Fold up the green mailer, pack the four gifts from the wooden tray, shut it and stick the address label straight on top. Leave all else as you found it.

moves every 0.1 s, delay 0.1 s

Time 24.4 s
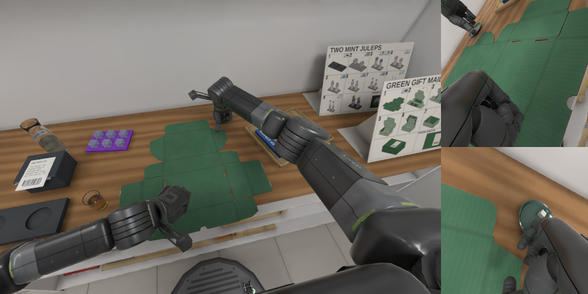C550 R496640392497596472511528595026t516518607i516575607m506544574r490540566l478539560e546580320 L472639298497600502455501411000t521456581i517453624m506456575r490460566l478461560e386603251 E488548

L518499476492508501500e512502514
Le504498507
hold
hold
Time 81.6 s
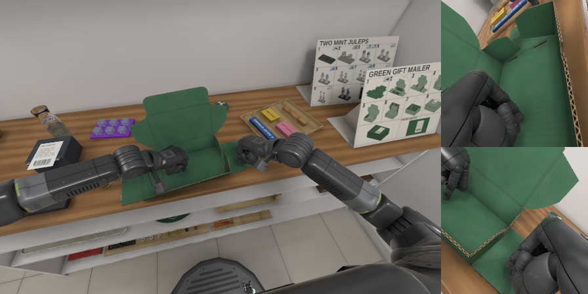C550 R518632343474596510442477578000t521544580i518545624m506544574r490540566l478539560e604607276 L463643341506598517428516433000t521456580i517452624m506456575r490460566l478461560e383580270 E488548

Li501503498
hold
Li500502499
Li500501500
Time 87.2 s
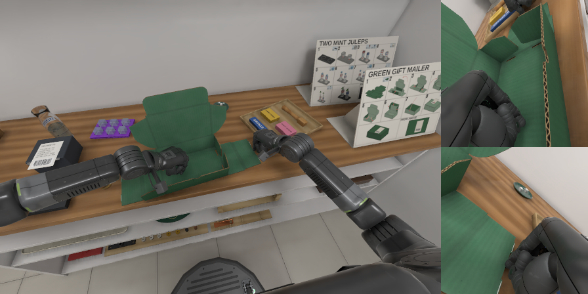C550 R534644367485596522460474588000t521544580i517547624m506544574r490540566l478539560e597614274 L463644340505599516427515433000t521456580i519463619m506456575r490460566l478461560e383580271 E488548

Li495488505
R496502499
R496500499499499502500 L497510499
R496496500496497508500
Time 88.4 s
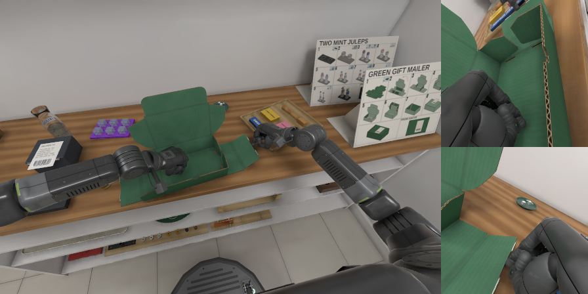C550 R531635366460591509460474588000t521544580i517549625m506544574r490540566l478539560e602608276 L463644340505599516427515433000t521456580i519464619m506456575r490460566l478461560e382580271 E488548

R484491494i500499500
R483493494i500498499
R483495494 Li495487505
R483498493 Li495486505
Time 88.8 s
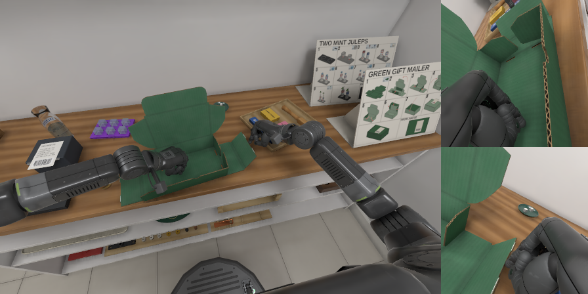C550 R527631365459591509460473588000t521544580i517548624m506544574r490540566l478539560e601609277 L463644340505599516427515433000t521456580i519464619m506456575r490460566l478461560e383580271 E488548

R488498495497499500500i500499500 Li495485506
R500494500495499500500 Li494484506
R513496505492499500500i500499500
R524506511491499501500i500501500
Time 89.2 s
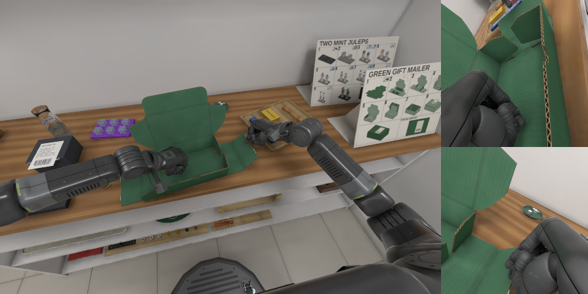C550 R526629364459591505459477588000t521544580i517547624m506544574r490540566l478539560e600609279 L463644340505599516427515433000t521456580i519463619m506456575r490460566l478461560e383580271 E488548

R526523512489499501500 Li495486506
R520538510488499503500
R511538506490499503500 Li495487506
R504525502494499502500 Li495488506
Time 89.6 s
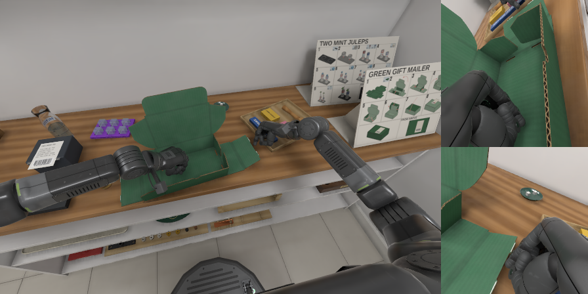C550 R534638367456589491459489590000t521544580i517548624m506544574r490540566l478539560e601606281 L463644340505599516427515433000t521456580i519462619m506456575r490460566l478461560e383580271 E488548

hold
hold
hold
hold
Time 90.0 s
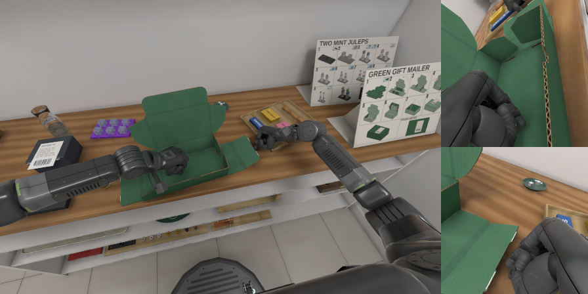C550 R535642367455589488458491590000t521544580i517548624m506544574r490540566l478539560e600607282 L463644340505599516427515433000t521456580i519463619m506456575r490460566l478461560e383580271 E488548

Li495486505
R500501502 Li495485506
hold
hold
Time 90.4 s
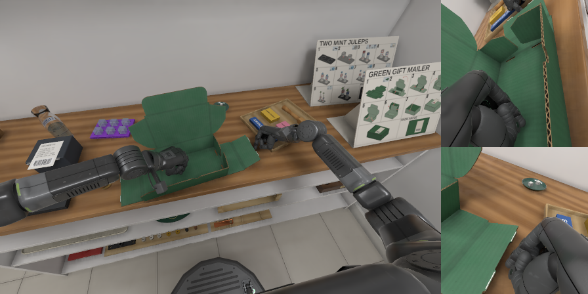C550 R535642368456589488458491590000t521544580i517548624m506544574r490540566l478539560e600607282 L463644340505599516427515433000t521456580i519463619m506456575r490460566l478461560e383580271 E488548

hold
R489500498 Li495484506
R479501495
R472502492499499501500 Li494484506
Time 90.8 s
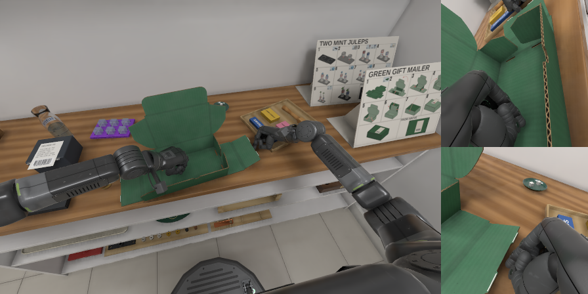C550 R533642367455589488458491590000t521544580i517548624m506544574r490540566l478539560e599608282 L463644340505599516427515433000t521456580i519463619m506456575r490460566l478461560e383580271 E488548

R472501492i499503501
R474495493500499500500
R478487494501500498500 Li495485506
R482478495502500496500i500502501
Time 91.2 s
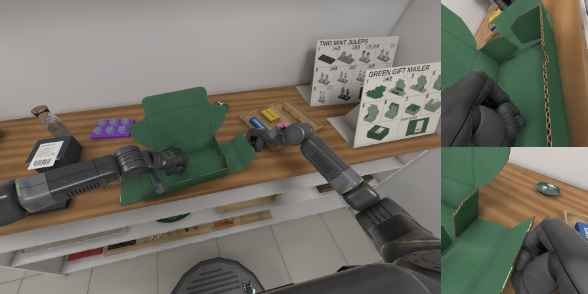C550 R523642364455588487457491590000t521544580i517550625m506544574r490540566l478539560e596610283 L463644340505599516427515433000t521456580i519463619m506456575r490460566l478461560e383580271 E488548

R483474494502500495500 Li495486506
R482472494502500495500i500499500
R480473493502501495500i500496499
R476476492502501495500i501495498 Li495487506
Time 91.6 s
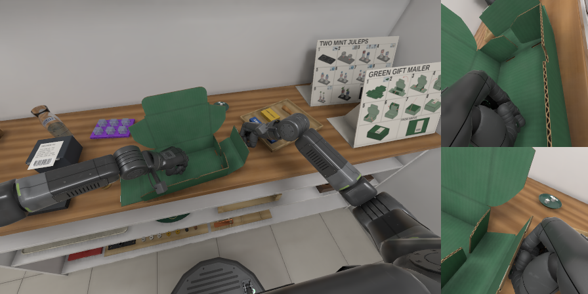C550 R517632362461591490457491590000t521544580i517551626m506544574r490540566l478539560e595609285 L463644340505599516427515433000t521456580i519463618m506456575r490460566l478461560e383580271 E488548

R473480490502500495500i501494498 Li496488506
R472484490502500495500
R470486489503500494500i500498499 Li496489506
R468489489503500493500i501497499
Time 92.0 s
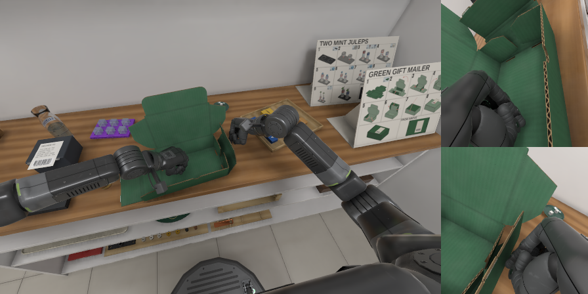C550 R507624358467594493458491590000t521544580i517547624m506544574r490540566l478539560e590609290 L463644340505599516427515433000t521456580i519463619m506456575r490460566l478461560e383580271 E488548

R472493490504500493500i500499499 Li496488505
R498499498507495496500 Li497490504
R527503507509489500500 Li496489505
R543505513510485503500i499502501 Li496487506
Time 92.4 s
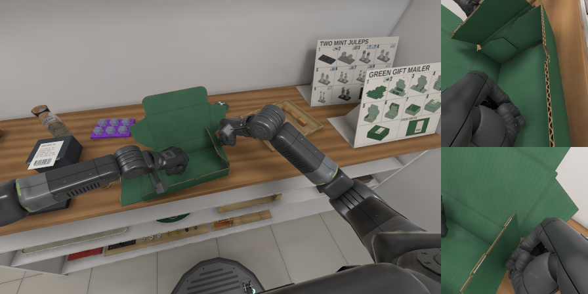C550 R502622356474597500453488588000t521544580i518545623m506544574r490540566l478539560e584609294 L464644340505599516427515433000t521456580i519463619m506456575r490460566l478461560e384580271 E488548

R542503513510484504500i499504501
R533498511510484504500i499503501 Li496488505
R527495510509484505500i500501501 Li496488504
R522493509509484505500i500500501 Li496487504
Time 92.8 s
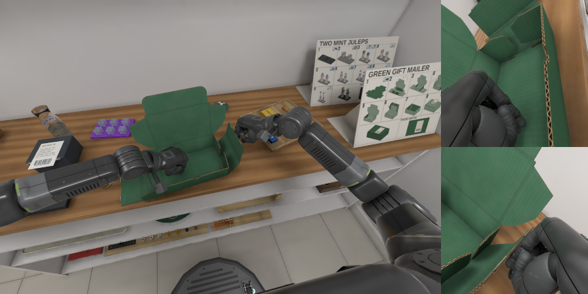C550 R516623361469595506437474573000t521544580i517549624m506544574r490540566l478539560e599604288 L463644340505599516427515433000t521457581i519463620m506456575r490460566l478461560e383580271 E488548

R522493509509484505500 Li496486505
R521493509509484505500 Li495486504
R521493509509484505500 Li495485504
R520493509509484505500 Li495484504
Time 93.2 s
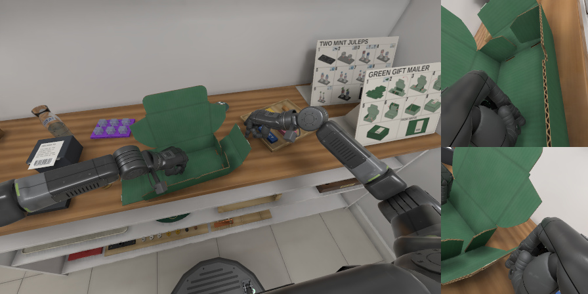C550 R525619364460591511424460552000t521544580i517547624m506544574r490540566l478539560e605599285 L463643340505599516427515433000t521458581i519461621m506456575r490460566l478461560e383580271 E488548

R519493508508485504500 Li495483505
R512496505506490503500
R505498503 Li494482505
Li494481505
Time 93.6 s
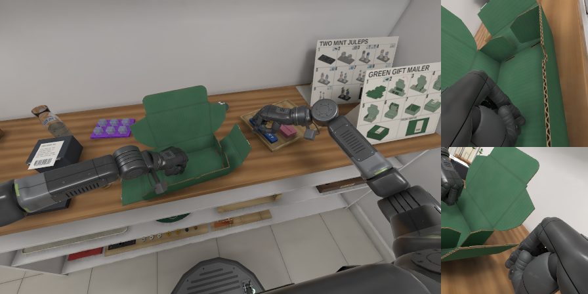C550 R530617366454588512420453537000t521544580i517547624m506544574r490540566l478539560e604600286 L463643340505599516427515433000t521458581i519460621m506456575r490460566l478461560e383580271 E488548

Li494479505
Li493479505
Li493478505
Li493478505
